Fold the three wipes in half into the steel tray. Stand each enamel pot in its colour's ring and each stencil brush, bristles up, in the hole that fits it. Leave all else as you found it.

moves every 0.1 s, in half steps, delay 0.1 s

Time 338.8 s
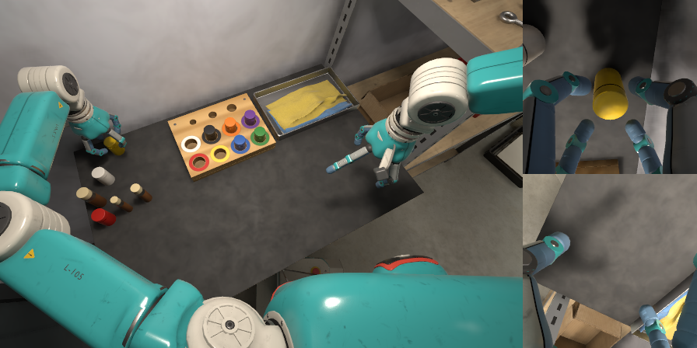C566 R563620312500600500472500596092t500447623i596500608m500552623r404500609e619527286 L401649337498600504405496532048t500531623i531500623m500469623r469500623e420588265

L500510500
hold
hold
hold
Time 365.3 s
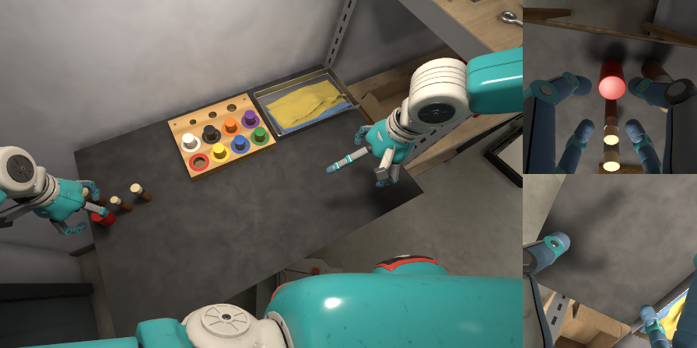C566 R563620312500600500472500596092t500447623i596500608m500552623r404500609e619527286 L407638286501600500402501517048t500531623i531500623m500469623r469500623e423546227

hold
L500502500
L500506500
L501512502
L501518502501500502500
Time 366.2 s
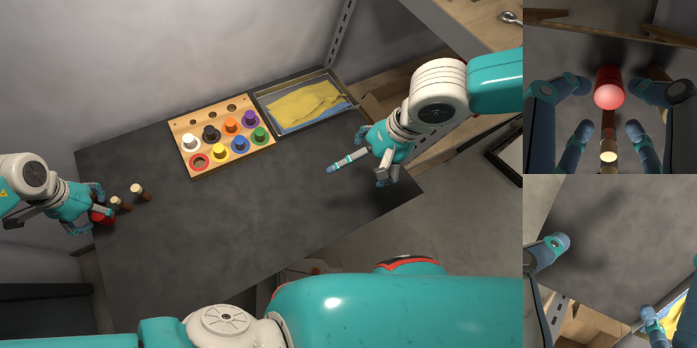C566 R563620312500600500472500596092t500447623i596500608m500552623r404500609e619527286 L407645287500600500402500518048t500531623i531500623m500469623r469500623e421550230

L499522498
L501518497
L501514497
L500510500
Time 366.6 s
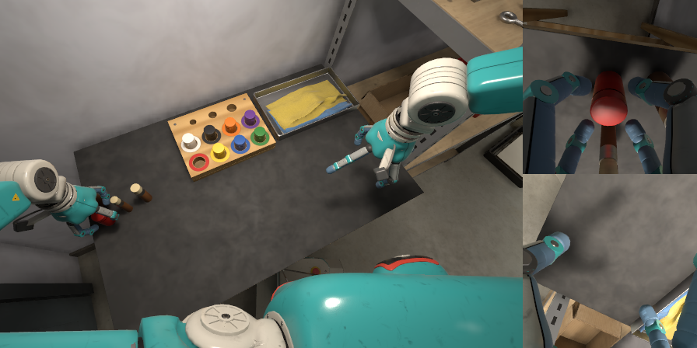C566 R563620312500600500472500596092t500447623i596500608m500552623r404500609e619527286 L407650287500600500402500518048t500531623i531500623m500469623r469500623e420553231

hold
hold
hold
Lt500496500i496500500m500504500r504500500
Lt500495500m500505500r505500500
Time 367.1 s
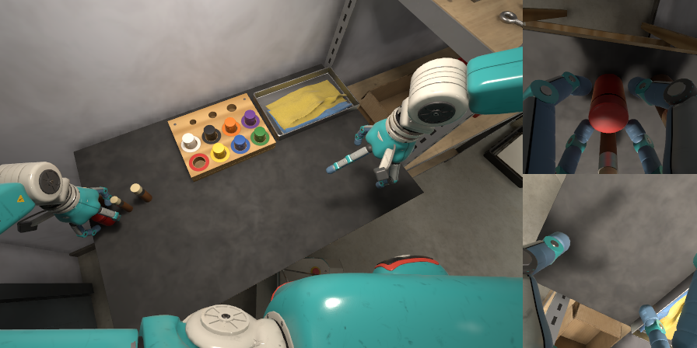C566 R563620312500600500472500596092t500447623i596500608m500552623r404500609e619527286 L407651287500600500402500518047t500530623i530500623m500470623r470500623e419553231

Li496500500r505500500
Lt500495500i496500500m500505500r505500500
Lt500495500i496500500m500505500r505500500
Lt500495500i496500500m500505500r505500500
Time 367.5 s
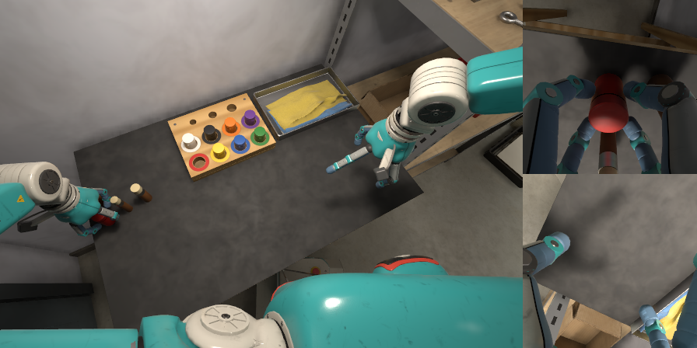C566 R563620312500600500472500596092t500447623i596500608m500552623r404500609e619527286 L407651287500600500402500518034t500523623i525500623m500475623r476500623e419553231

Lt500495500i496500500m500505500r505500500
Lt500495500i495500500m500505500r505500500
Lt500501500i500500501m500501500r505500500
Lt500501500i501500500r505500500
Lt500495498i494500498m500506498r504500498
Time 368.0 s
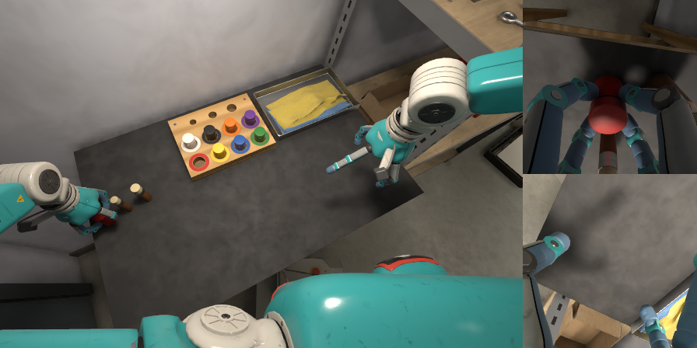C566 R563620312500600500472500596092t500447623i596500608m500552623r404500609e619527286 L407651287500600500402500518030t500522624i524500624m500478624r481500624e419553231

Lt500491496i489500495m500511495r509500495
Lt500491497r509500495
Lt500493497m500511496
hold
hold
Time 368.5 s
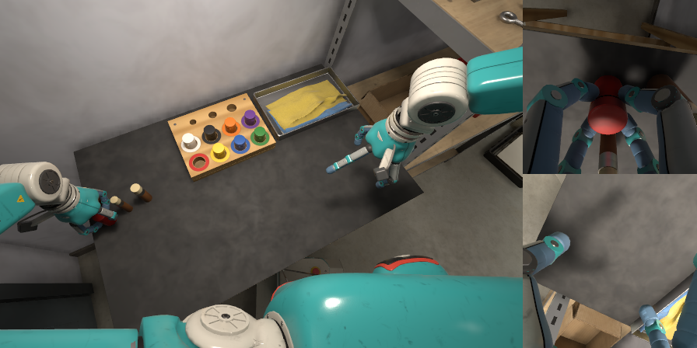C566 R563620312500600500472500596092t500447623i596500608m500552623r404500609e619527286 L407651287500600500402500518027t500520623i522500623m500479623r482500623e419553231

L499488498
L499476498
L502464499
L500454500
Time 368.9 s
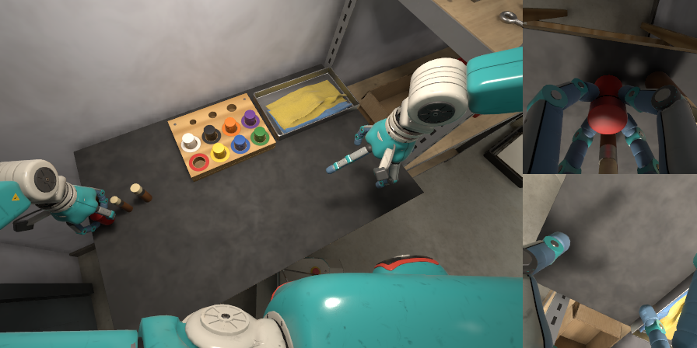C566 R563620312500600500472500596092t500447623i596500608m500552623r404500609e619527286 L407647287500600500402499518027t500520623i522500623m500479623r482500623e421551230

L499444498e510480481
L499438498
L504432499t500492497i489500496m499512495r510500496
L511432502t500491496i488500495m499513494r511500495
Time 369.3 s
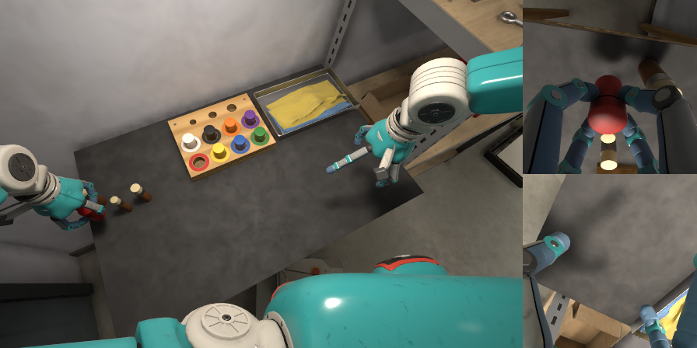C566 R563620312500600500472500596092t500447623i596500608m500552623r404500609e619527286 L407634287500600500402500518027t500519623i522500623m500479623r482500623e423546226

L518450508t500490495i486500494m499515493r513500494
L524476512500502500500t500490496m499515494
L535490519499504498500m499514494
L544494526497504499500m499514494
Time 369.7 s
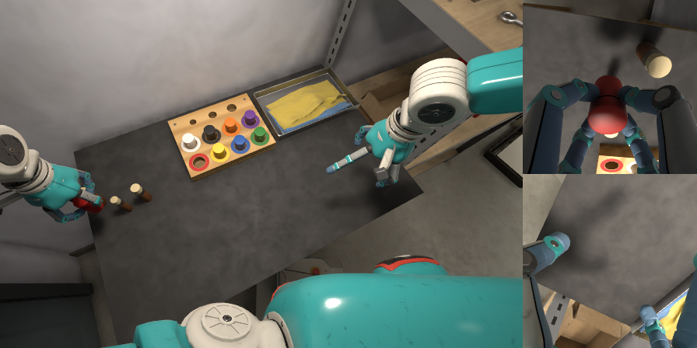C566 R563620312500600500472500596092t500447623i596500608m500552623r404500609e619527286 L413627290500600500402500519026t500519623i522500623m500480623r482500623e424544225

L553494534500504500500
L558496536500504500500
L561496537500506500500m499515494r512499495
L562496539i487499495m499515494r512499495
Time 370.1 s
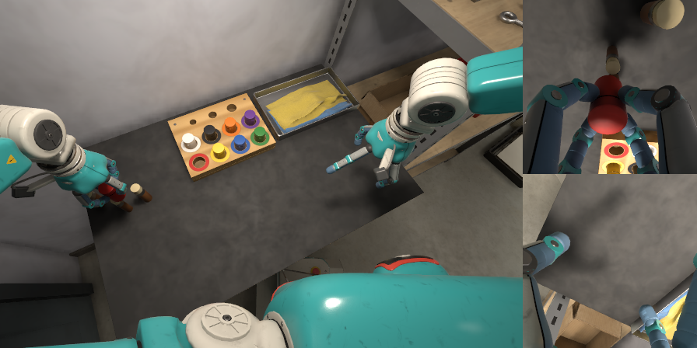C566 R563620312500600500472500596092t500447623i596500608m500552623r404500609e619527286 L426627298500600500403500522026t500519623i522500623m500480623r482500623e421550230

L559496538502504499500i487499495m499515494r512499495
L554500535499504498500m499515493r512499494
L549504535499504498500i487499494m499515493r512499494
L546508538502504499500i487499494m499515493r512499494
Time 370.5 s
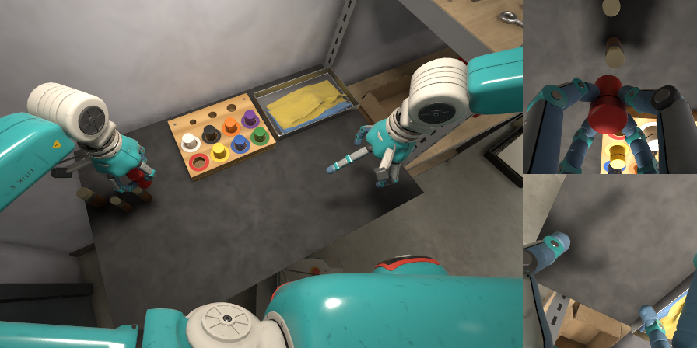C566 R563620312500600500472500596092t500447623i596500608m500552623r404500609e619527286 L438628306500600500403501525026t500519623i522500623m500480623r482500623e417561239

L546512538500506500500i486499495m499514494r512499495
L544516539500506500500i487499495m499514494r512499495
L544520539i487499495m498514494r512499495
L544522537500504500500i487499494m498515493r512499494
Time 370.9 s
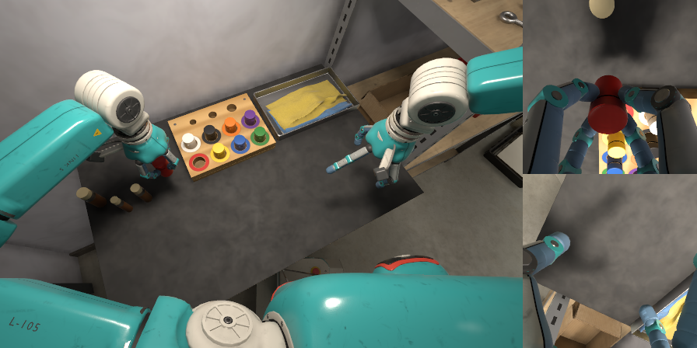C566 R563620312500600500472500596092t500447623i596500608m500552623r404500609e619527286 L448632315500600500404500529026t500519623i522500623m500480623r482500623e416575251

L543522535500506500500i487499494m498515493r512499494
L542522533i487499494m498515493r512499494
L539520530i487499494m498514493r512499494
L533520524502502499500i487499495m498514494r512499495
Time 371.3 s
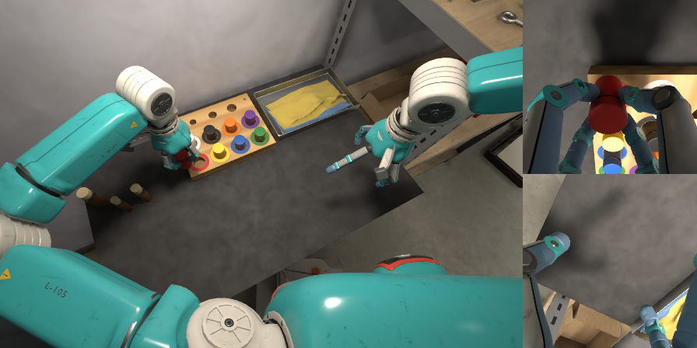C566 R563620312500600500472500596092t500447623i596500608m500552623r404500609e619527286 L457637323500600499405501531026t500519623i522500623m500480623r482500623e419585262

L523516517t500490495i487499495m498514493r511499495
L517510511i487499495m498515494r511499495
L508502505i487499495m498515494r512499495
Li487499495m498515494r512499495
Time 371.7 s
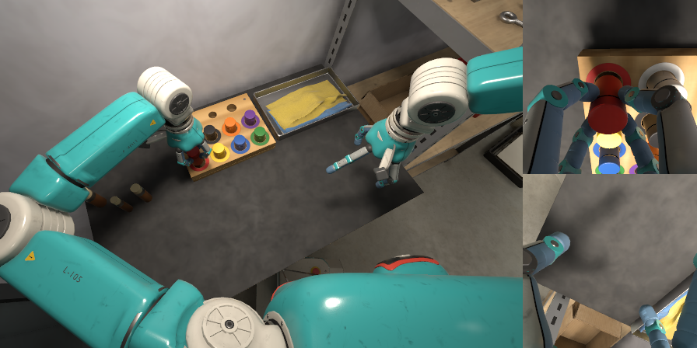C566 R563620312500600500472500596092t500447623i596500608m500552623r404500609e619527286 L461640326501600500405501532026t500519623i522500623m500480623r482500623e421589266

Li487499495m498515493r512499495
Li487499495m498515493r512499495
Li487499495m498515493r512499495
Li487499495m498515493r512499495
Li487499495m498515493r512499495
Li487499495m498515493r512499495
Li487499495m498515493r512499495
Li487499495m498515493r512499495
Li487499495m498515493r512499495
Li487499495m498515493r512499495
L499498498i487499495m498515493r512499495
L501502497i487499495m498515493r512499495
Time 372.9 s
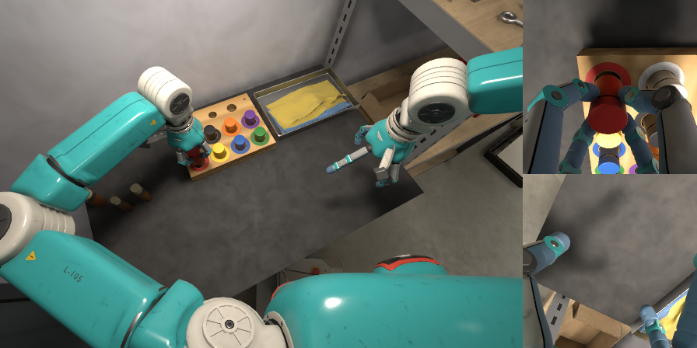C566 R563620312500600500472500596092t500447623i596500608m500552623r404500609e619527286 L460640326501600500405501532026t500519623i522500623m500480623r482500623e421589266

L501504497i487499495m498515493r512499495
L501504497i487499495m498515493r512499495
L500504500i487499495m498515493r512499495
L500504500i487499495m497515493r512499495
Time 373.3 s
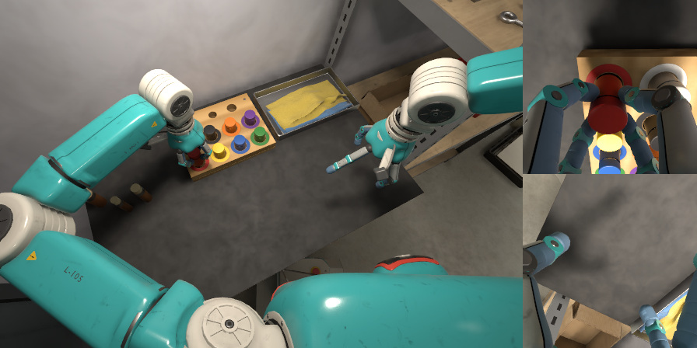C566 R563620312500600500472500596092t500447623i596500608m500552623r404500609e619527286 L461642326501600500405501532026t500519623i522500623m500480623r482500623e421589265

L499502498i487499495m497515493r512499495
L501502497i487499495m497515493r512499495
Li487499495m497515493r512499495
L499502498i487499495m497515493r512499495
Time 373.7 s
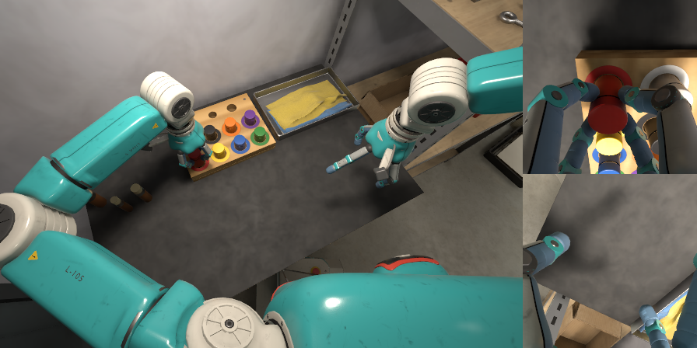C566 R563620312500600500472500596092t500447623i596500608m500552623r404500609e619527286 L461643326501600500405501532026t500519623i522500623m500480623r482500623e421590265

L499502498i487498495m497515493r512498495
L500504500i487498495m497515493r512498494
L499506498t500493497i492499497m497511495r508499496
L499506498498500501500i492499497m497511495r508499496
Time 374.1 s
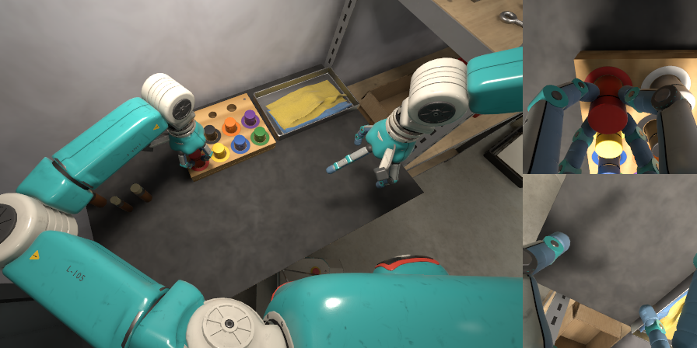C566 R563620312500600500472500596092t500447623i596500608m500552623r404500609e619527286 L461645326501600500405501532026t500519623i522500623m500480623r482500623e421591265

L501504497i492499497m497512495r508499497
L501504497i492499497m497512495r509499497
L499504498i492498497m497512495r509499497
L499504498i492498497m497512494r509499496
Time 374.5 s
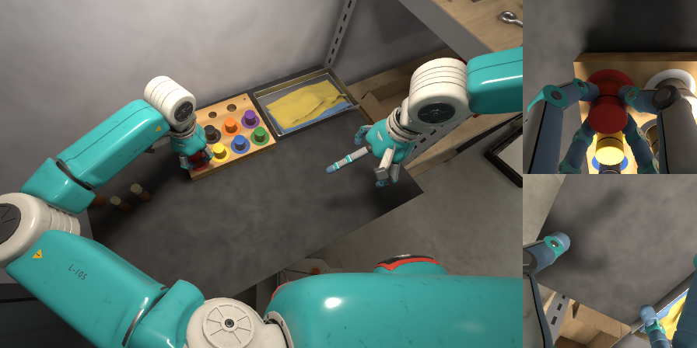C566 R563620312500600500472500596092t500447623i596500608m500552623r404500609e619527286 L461646326500600499405501532026t500520623i522500623m500479623r482500623e421591266

L499504498i492498497m497512494r509499496
L499504498i492498497m497512494r509499496
L500504500i492498497m497512495r509499496
L500502500i492498497m497512495r509499496
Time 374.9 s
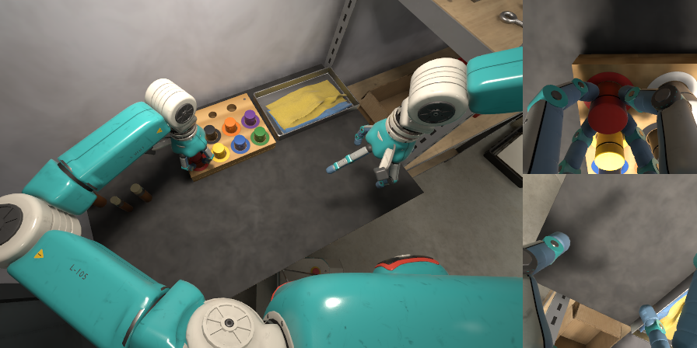C566 R563620312500600500472500596092t500447623i596500608m500552623r404500609e619527286 L461648326500600499405501532026t500520623i522500623m500480623r482500623e421592266

L499502498i492498497m497512495r509499496
Li492498497m497512495r509499496
L499500498i492498497m497512495r509499496
L499500498i492498497m497512495r509499496
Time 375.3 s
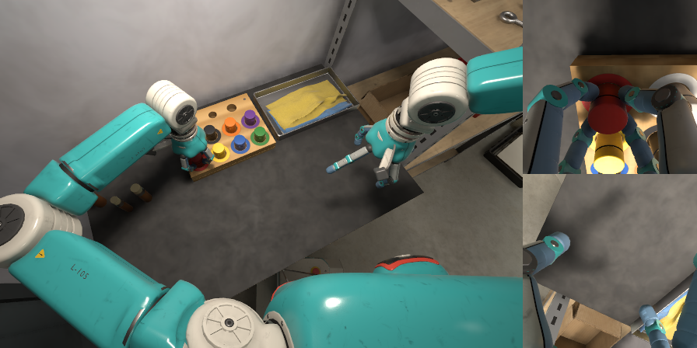C566 R563620312500600500472500596092t500447623i596500608m500552623r404500609e619527286 L461648326500600499405501532026t500520623i522500623m500479623r482500623e421592266

L499500498i492498497m497512495r509499496
Li492498497m497512495r509499496
Li492498497m497512495r509499496
Li492498497m497512495r509499496
Lt499492497i490498496m497513494r510499496
Lt500496498i495499498m498507497r505499498
Lt500500499i500500501m500501500r501500500
Lt500502500i502500500m500499500r499500500
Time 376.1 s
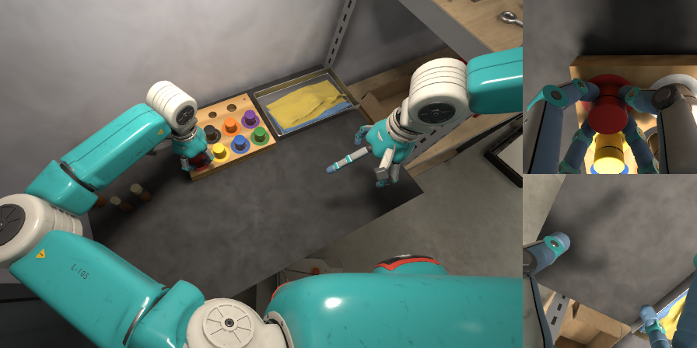C566 R563620312500600500472500596092t500447623i596500608m500552623r404500609e619527286 L461649326500600499405501532028t500520623i523500623m500479623r481500623e421593266

Lt500503500i503500500m500497500r497500500
Lt500504500i504500499m500496499r496500499
Lt500508500i508500500m500492500r490500500
Li505500500
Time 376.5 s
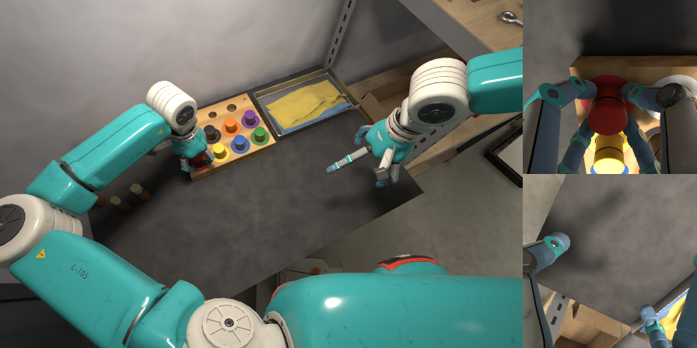C566 R563620312500600500472500596092t500447623i596500608m500552623r404500609e619527286 L460649326500600499405500532037t500525623i527500623m500475623r477500623e421593266

Lm500496500
hold
hold
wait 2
Re503508497 L501486497
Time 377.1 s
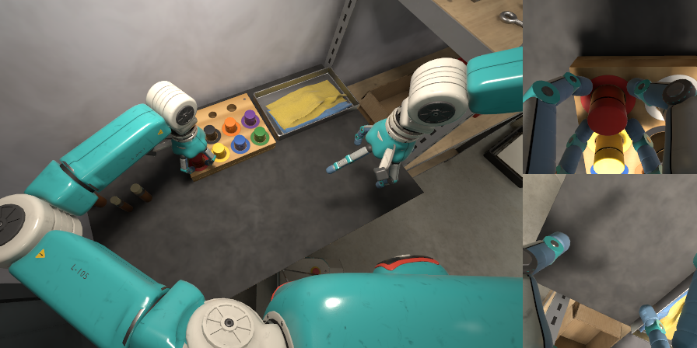C566 R563620312500600500472500596092t500447623i596500608m500552623r404500609e619527286 L461649326500600499405500532045t500529623i530500623m500471623r470500623e421593266

L501472497
L499458498
L497448497
L483446489501504502500
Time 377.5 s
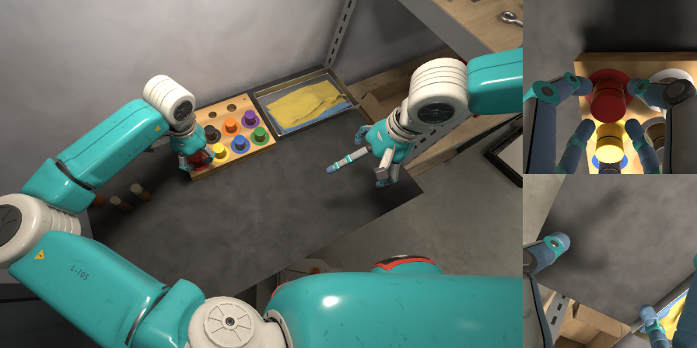C566 R563620312500600500472500596092t500447623i596500608m500552623r404500609e619528286 L460642326500600500405500532045t500529623i530500623m500471623r470500623e421590266

L464448484500508500500
L451466478500508500500
L445486473500508500500m500500501
L443498472502508499500
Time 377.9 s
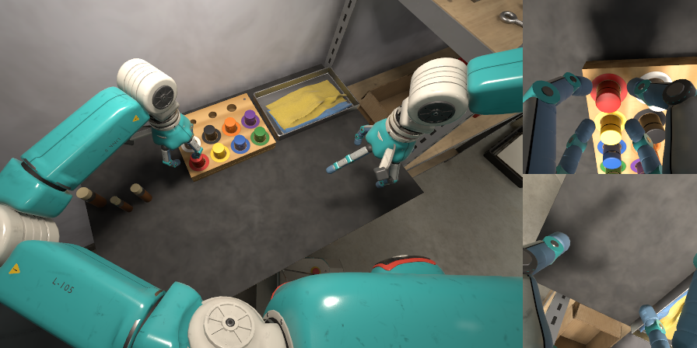C566 R563620312500600500472500596092t500447623i596500608m500552623r404500609e619528286 L452634322500600500407500537045t500529623i530500623m500471623r470500623e417583258

L438500472500508500500
L438498470500508500500
L436498471500508500500
L433498469501510502500
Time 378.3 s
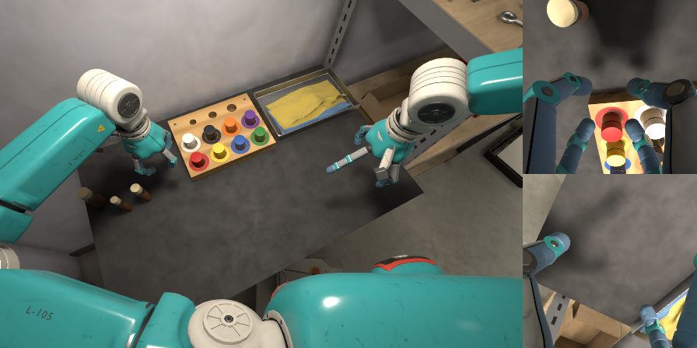C566 R563620312500600500472500596092t500447623i596500608m500552623r404500609e619528286 L439634316500600500409500542045t500530623i530500623m500471624r470500623e415574247

L432498468501510502500
L432498468500508500500
L431500468500508500500
L431500468500508500500
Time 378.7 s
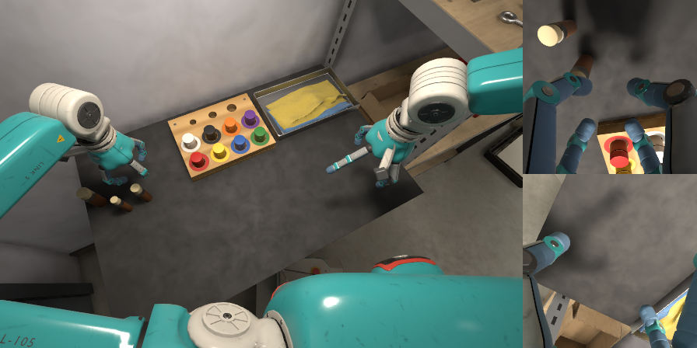C566 R563620312500600500472500596092t500447623i596500608m500552623r404500609e619528286 L424634309500600500413500549045t500530623i530500623m500471624r470500623e416564238

L433500469500508500500
L435498469503508501500
L438500470503508501500
L445506473500508500500
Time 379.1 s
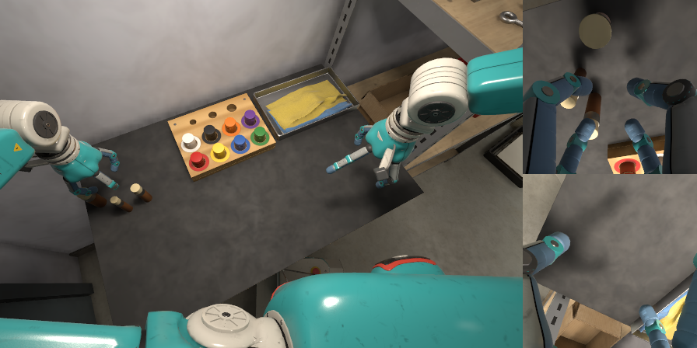C566 R563620312500600500472500596092t500447623i596500608m500552623r404500609e619528286 L409634303500600501416499554045t500530623i530500623m500471624r470500623e419557234

L454512479500506500500
L465514485500504500500
L477510489
L489504493
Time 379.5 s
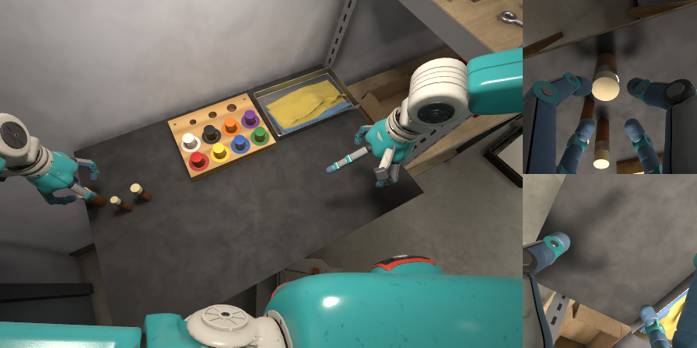C566 R563620312500600500472500596092t500447623i596500608m500552623r404500609e619528286 L400637299500600501418500557045t500530623i530500623m500471624r470500623e419557234

L497500497501502502500
hold
hold
L499502498
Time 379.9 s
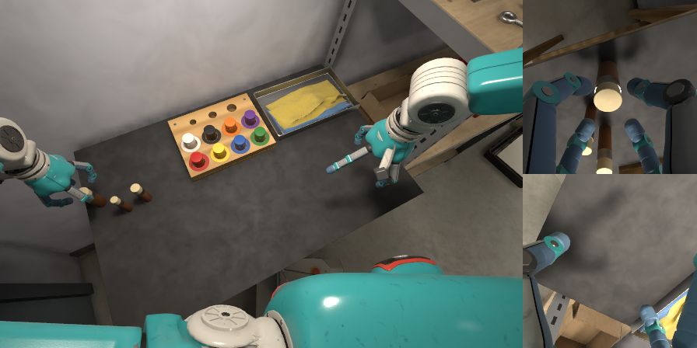C566 R563620312500600500472500596092t500447623i596500608m500552623r404500609e619528286 L399638298500600501419499558045t500530623i530500623m500471624r470500623e419557234

L499506498
L499512496497498499500
L499516496
L499522498
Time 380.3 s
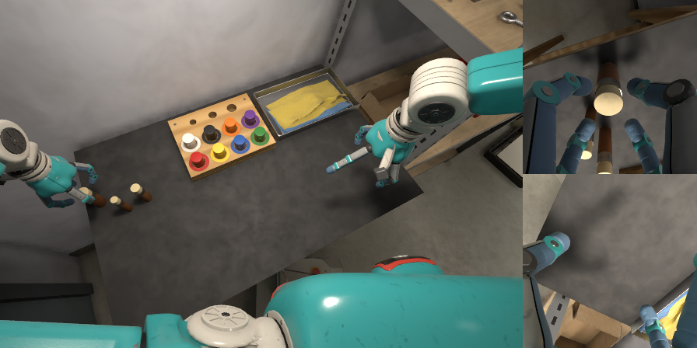C566 R563620312500600500472500596092t500447623i596500608m500552623r404500609e619528286 L399640298500600500418500558045t500530623i530500623m500471624r470500623e418558235

L499524498
L499524496
L499526498
L502524499
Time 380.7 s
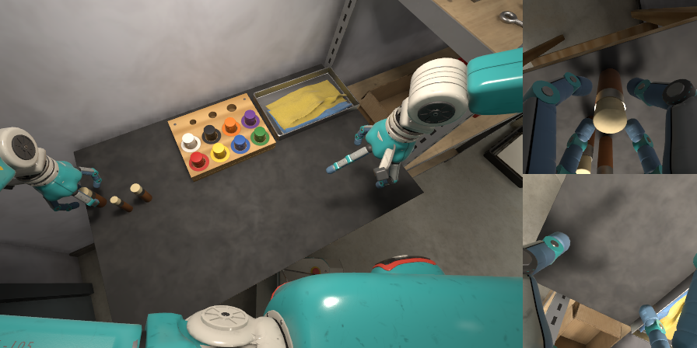C566 R563620312500600500472500596092t500447623i596500608m500552623r404500609e619528286 L398646298500600500418500558045t500530623i530500623m500471624r470500623e417562236

L502518499
L500512500
L499508498
L499504498
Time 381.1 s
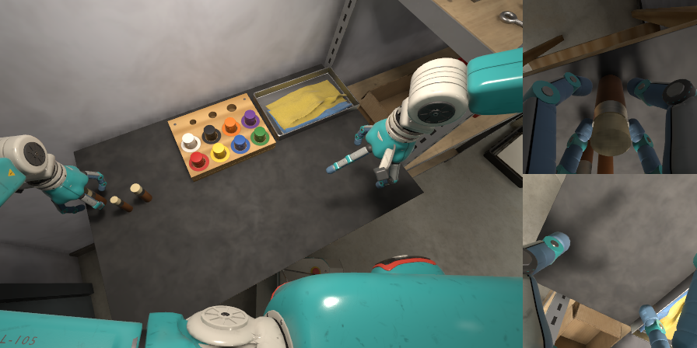C566 R563620312500600500472500596092t500447623i596500608m500552623r404500609e619528286 L398650298500600500418500558045t500530623i530500623m500471624r470500623e416564236

hold
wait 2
Lt500495500i495500500m500506500r505500500
hold
Li495500500m500506500r505500500
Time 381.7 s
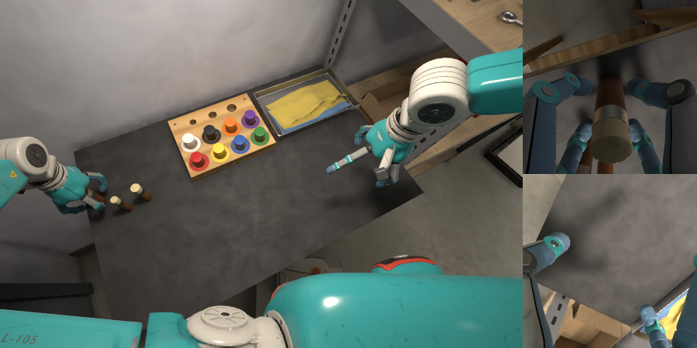C566 R563620312500600500472500596092t500447623i596500608m500552623r404500609e619528286 L398651298500600500418500558041t500527623i528500623m500473624r472500623e416564236

Lt500495501i494500500m500506500r506500500
Lt500496501i494500500m500506500r505500500
Lt500495500i494500500m500506500r506500500
Lt500494500i494500500m500506500r506500500
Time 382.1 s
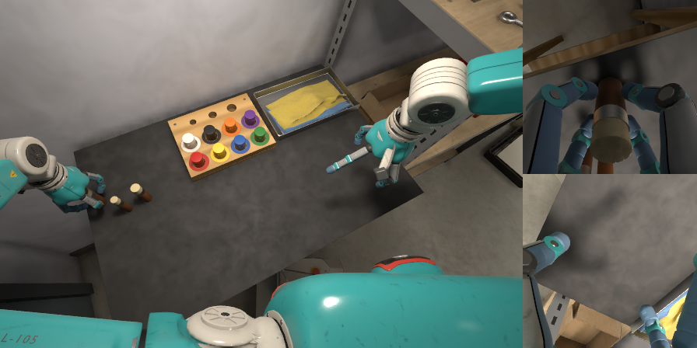C566 R563620312500600500472500596092t500447623i596500608m500552623r404500609e619528286 L398651298500600500418500558029t500522624i522500623m500480624r478500623e416564236

Lt500494500i494500500m500506500r506500500
Lt500499499i494500499m500502499r501500499
Lt500496498i495500498m500507497r506500498
Lt500492496i490500495m500512494r511500495
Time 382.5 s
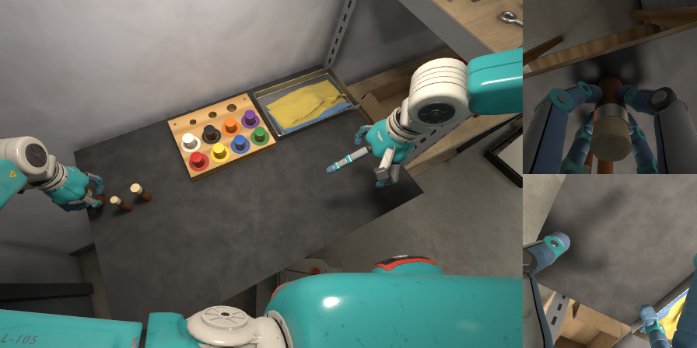C566 R563620312500600500472500596092t500447623i596500608m500552623r404500609e619528286 L398650298500600500418500558025t500520624i518500624m500482624r480500624e416564236

Lt500488495i486500493m500516492r516500493
Lr515500493
hold
Li487500493
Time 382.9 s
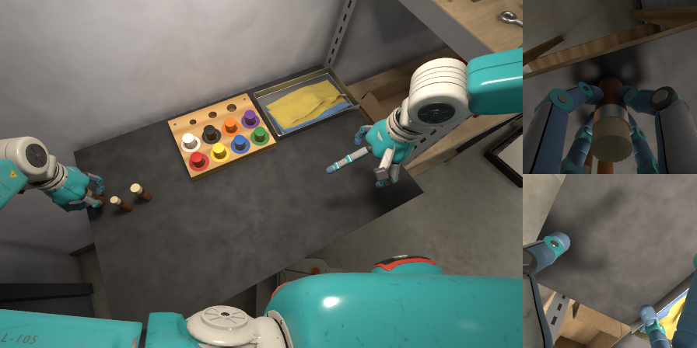C566 R563620312500600500472500596092t500447623i596500608m500552623r404500609e619528286 L398651298500600500418500558022t500518624i517500623m500483624r481500623e416564236

hold
hold
L500484500
L500472500
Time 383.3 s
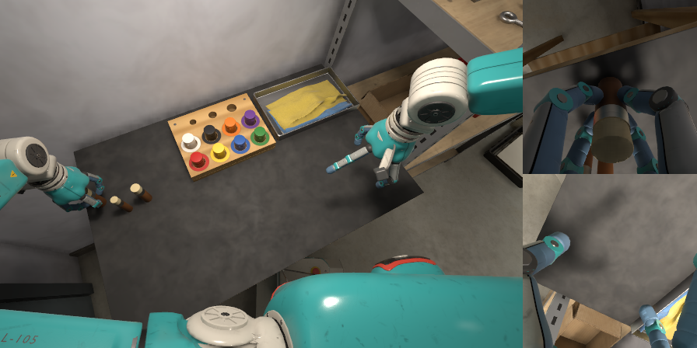C566 R563620312500600500472500596092t500447623i596500608m500552623r404500609e619528286 L398650298500600500418500558022t500518624i517500623m500483624r481500623e416563236

L502458499
L502448499
L503440501
L509442507500498500500
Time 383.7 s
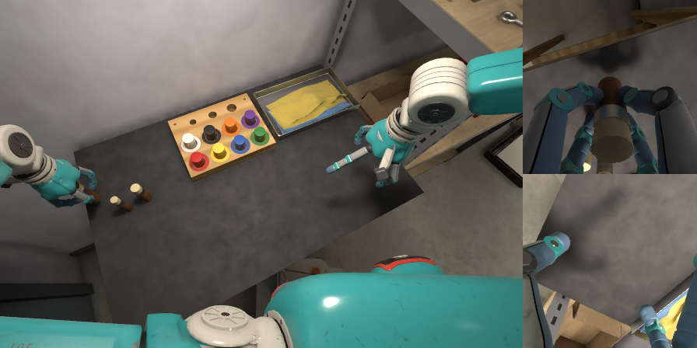C566 R563620312500600500472500596092t500447623i596500608m500552623r404500609e619528286 L399639298500600500418500557022t500518624i517500623m500483624r481500623e418558234

L525450521500494500500
L536464534500494500500
L542480538500494500500
L544492539
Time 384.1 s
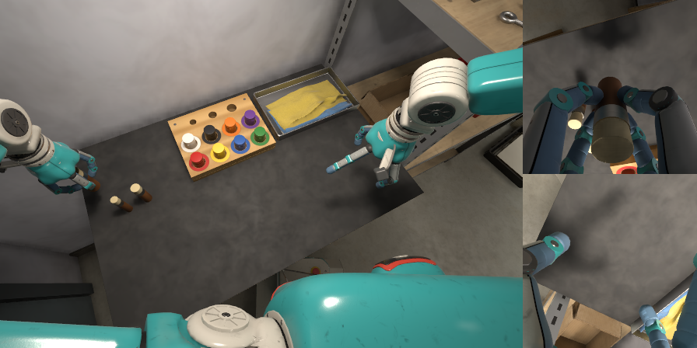C566 R563620312500600500472500596092t500447623i596500608m500552623r404500609e619528286 L407632306500600500416500554022t500518624i517500623m500483624r481500623e418559236

L545498541499496498500
L548498542499494498500
L548498544
L551496545500496500500
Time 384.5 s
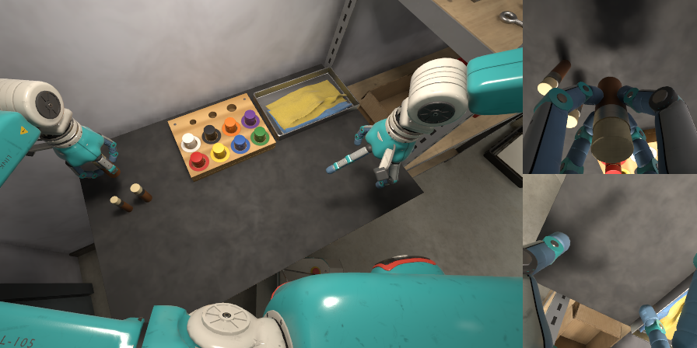C566 R563620312500600500472500596092t500447623i596500608m500552623r404500609e619528286 L416632314500600499414501551022t500518624i517500623m500483624r481500623e415570243

L551496545501496502500e500542547
L552496547501496502500e505536547
L554498548500496500500
L554498548499496498500
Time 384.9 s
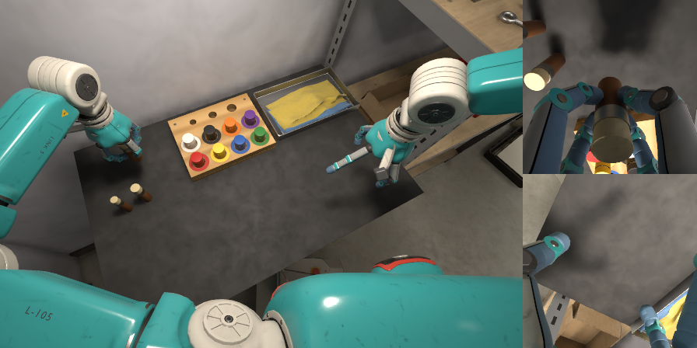C566 R563620312500600500472500596092t500447623i596500608m500552623r404500609e619528286 L428632325500600500412500548022t500518624i517500623m500483624r481500623e416580254

L554498548502496499500
L554496548502494499500
L554496548500494500500
L555498550500496500500
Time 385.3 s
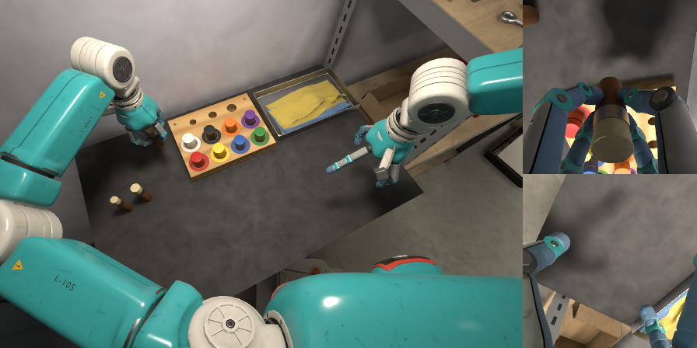C566 R563620312500600500472500596092t500447623i596500608m500552623r404500609e619528286 L440632336500600500410500544022t500518624i517500623m500483624r481500623e421586267

L555498550500496500500
L554496548500496500500
L554496548503496501500
L554498546503496501500
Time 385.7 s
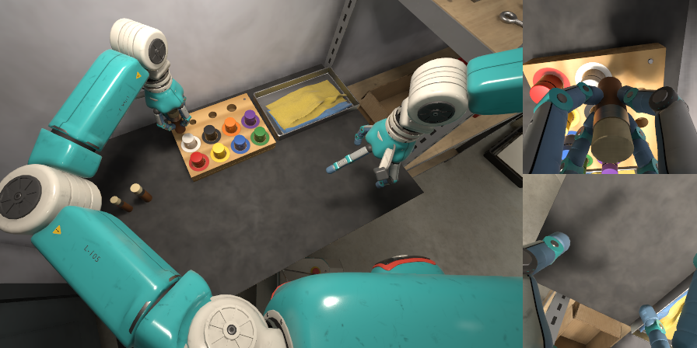C566 R563620312500600500472500596092t500447623i596500608m500552623r404500609e619528286 L452632347500600500409500542022t500518624i517500623m500483624r481500623e429590280

L551498545500496500500
L551496545500496500500
L551496545500496500500
L548498542500496500500
